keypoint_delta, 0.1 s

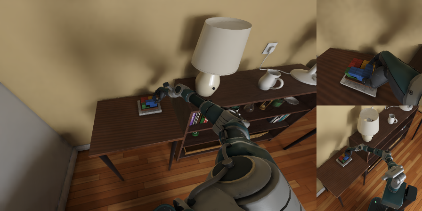R -24 609 627, -64 75 -13, -21 -2 98, 30, tips 15 16 124, 15 77 125, 6 45 63, -10 42 56, -22 42 51. Base. Head -34 47. Camera 700, 0 73 68, 100 0 0

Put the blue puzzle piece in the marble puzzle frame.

R498505501497500515504501484t501513498i501486498m500500500r500499501l500500500 B500500500
